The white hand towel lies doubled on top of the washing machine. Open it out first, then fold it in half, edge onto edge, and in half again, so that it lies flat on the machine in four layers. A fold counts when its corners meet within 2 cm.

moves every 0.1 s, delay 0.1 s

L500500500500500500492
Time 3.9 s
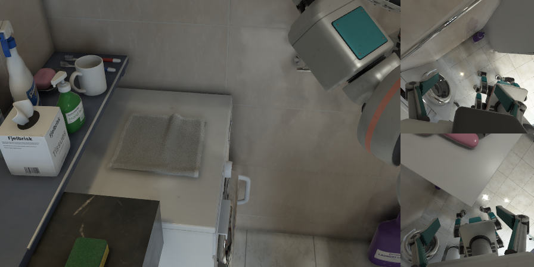C539 R717672432500600500561500421144e760603360 L631668495500600500561500421144e552574484

L499505502500499499500
L498512504500497498476
L495525508500493495500
L492538513500489492500
L489547516501485489500
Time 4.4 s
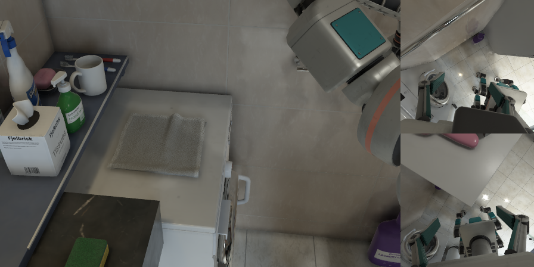C539 R717672432500600500561500421144e760603360 L630673496503600500565498424120e551576485

L486551517502484487500
L483549516503484485500
L481545514504484484500
L478539512504485483500
L476533510504485482500
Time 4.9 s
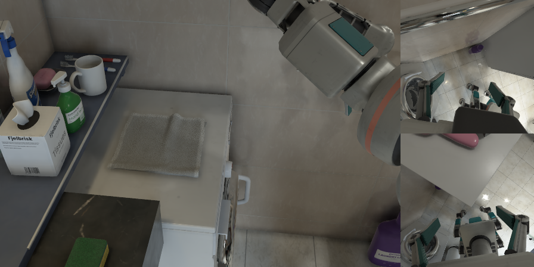C539 R717672432500600500561500421144e761603360 L624693503523597506579485440120e539587482

L474526509505486481500
L472520507505487481500
L470514504505488481500
L468509501504489481500
L467504500504489481500
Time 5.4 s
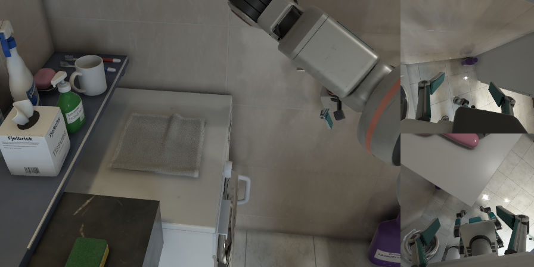C539 R717672432500600500561500421144e760603360 L613702506546587518582466454120e529587470

L467498500504490483500
L467494501503490484500
L462486501503490484500
L455480498502489483500
L448471496500488483500
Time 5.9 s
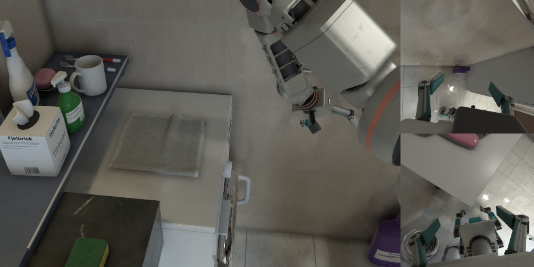C539 R717672432500600500561500421144e760603360 L598701506562573530578449463120e532577464

L445465495498487485500
L444462496496487490500
L443461497494486494500e526465484
L443461498492485499500e543461500
L443462499490484503500e559462519
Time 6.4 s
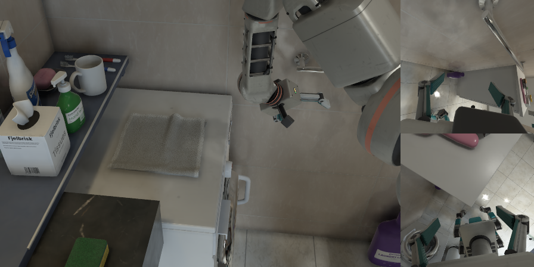C539 R717672431500600500561500421144e760603360 L575686504566563540574436480120e538565456

L445466501489484507500e573469540
L448471502489484509500e578482552
L451477503489485510500e574496555
L453481503489484512500e566507551
L454485503489484512500e557515548
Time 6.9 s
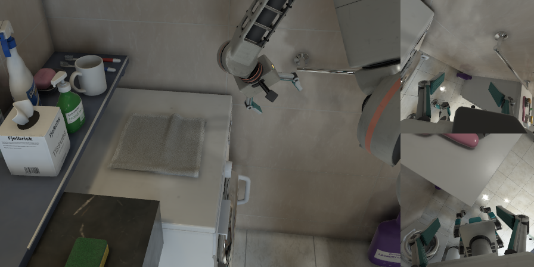C539 R717672432500600500561500421144e760603360 L553673504549576542582443508120e566554470

L454489502489484513500e551523548
L453493502489484513500e544533550
L453496502489485514500e538542550
L451498501490484514500e528543543
L449501500490484514500
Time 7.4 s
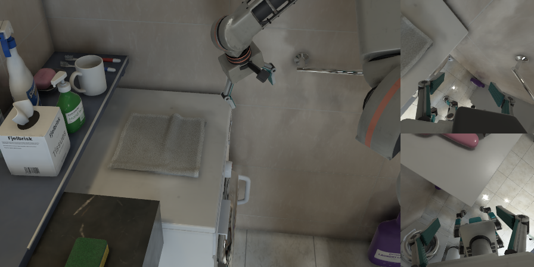C539 R717672432500600500561500421144e760603360 L534669504524590536586463535120e587564491

L446504499490484514500
L443507498490484514500
L439511497491484513500
L436514495491484512500
L434517494492484511500
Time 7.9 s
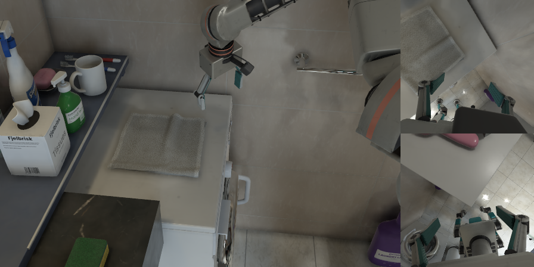C539 R717672432500600500561500421144e761603360 L510671504500597526580485558120e590580503

L433520493493485509500
L436526494494488507500
L441534496496491505500
L450541499
L459545502
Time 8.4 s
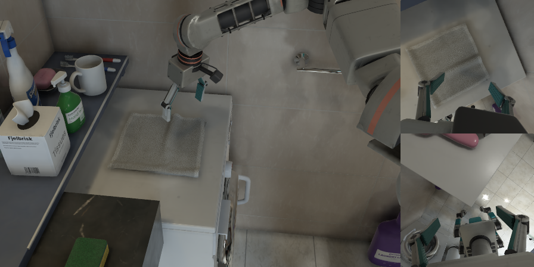C539 R717672431500600500561500421144e761603360 L484682501486598515569499572120e575597508

L473542503
L485535502
L495523501
hold
hold
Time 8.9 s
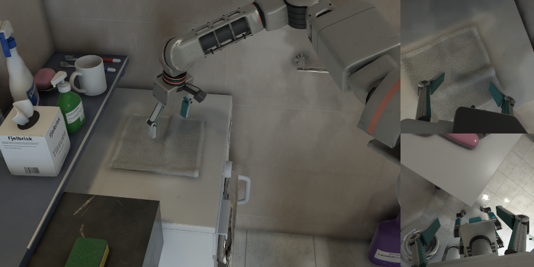C539 R717672432500600500561500421144e761603360 L475696502485598514569500573120e563606507

hold
hold
L500501500
L500504500
L500506500
L500507500
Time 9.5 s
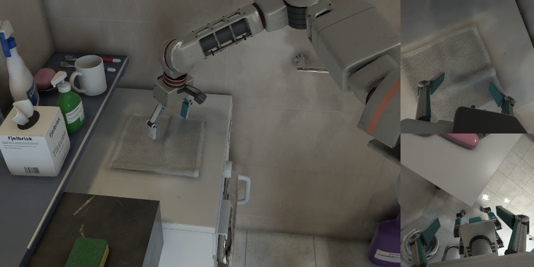C539 R717672432500600500561500421144e761603360 L475697502485598515569500573120e563606507

L500507500
L500508500
L500508500
L500508500
L500507500
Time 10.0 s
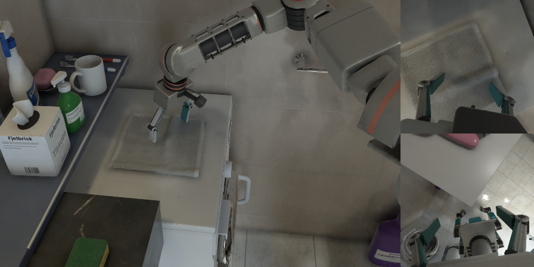C539 R717672432500600500561500421144e761603360 L475700502485598515569500573120e563607507

L500507500
L500507500
L500508500
L500508500
L500508500
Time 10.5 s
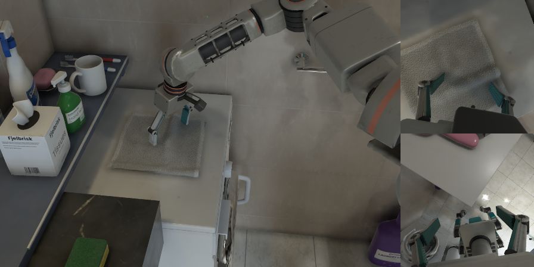C539 R717672432500600500561500421144e761603360 L475703502485598515569500573120e562608507

L500507500
L500507500
L500508500
L500500500
hold
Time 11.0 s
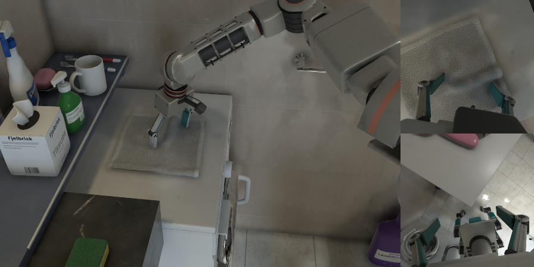C539 R717672431500600500561500421144e761603360 L475705502485598515569500573120e561608507

hold
hold
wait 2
L501501502
L503501508
L505502517
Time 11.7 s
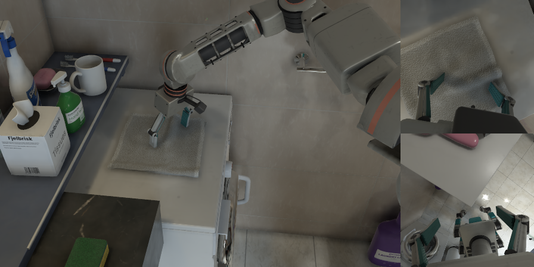C539 R717672431500600500561500421144e761603360 L475705502485598514569500573120e561608507

L507501527
L509501534
L510501539
L511501540
L511501541
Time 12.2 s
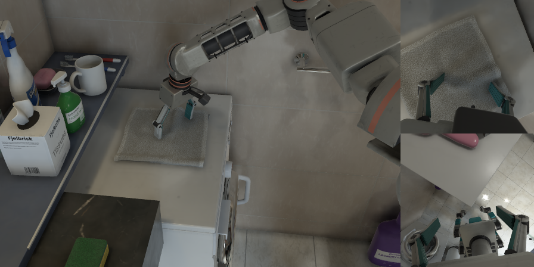C539 R717672431500600500561500421144e761603360 L478705513485598514568500573120e565607508

L511501541
L511501540
L511501540
L510501536
L508501530
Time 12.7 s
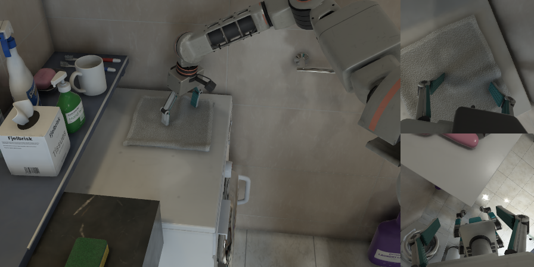C539 R717672431500600500561500421144e761603360 L482705530485598514569500573120e569607509

L505502519
L503500510
L501493504
L502483503500500500490
L507473507500502500490
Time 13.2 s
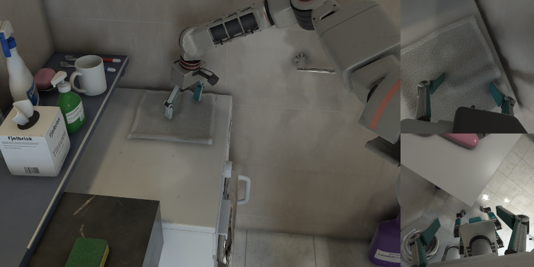C539 R717672432500600500561500421144e761603360 L484704536485598514569500573120e570608510

L517467514500504500490
L531473526500508500500
L543485535500510500500e533489506
L549495540499512500500e533494505
L548500539499511500460e532498505
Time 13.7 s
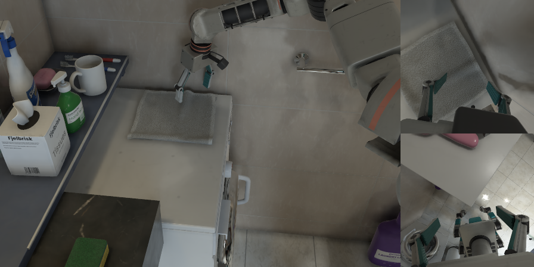C539 R717672431500600500561500421144e760603360 L495694545486598516575500567110e578602511

L539500533500510500460
L529500524500507500460
L517501515500504499469
L511500511501502499500
hold
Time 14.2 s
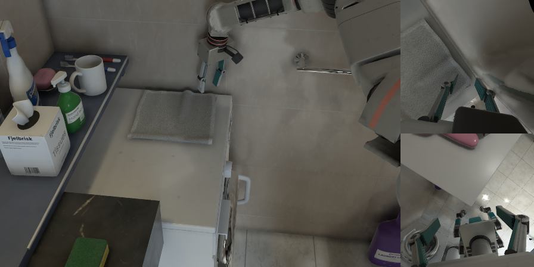C539 R716671431500600500561500421144e761603360 L506694554489598518581499558042e587601512

hold
hold
hold
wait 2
L505499506498501504500
L505500506499501505500
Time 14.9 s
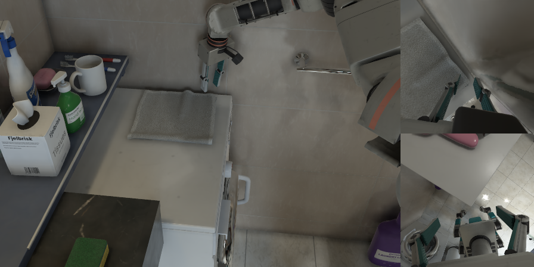C539 R717672431500600500561500421144e761603360 L507695555490597520582496558040e586600512

L506501505502501508500
L505502504504500510500
L504503503506500511500
L502504501507500511500
L501504500506500508500
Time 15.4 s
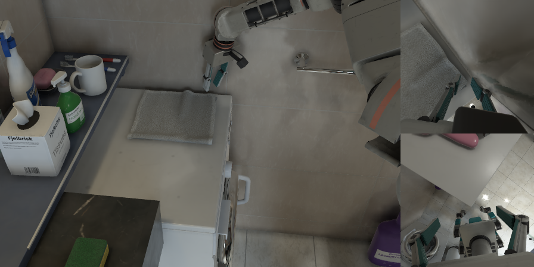C539 R717672431500600500561500421144e761603360 L509695556482595526582500557037e592598512

L501503499505500506500
hold
L500501500
hold
hold
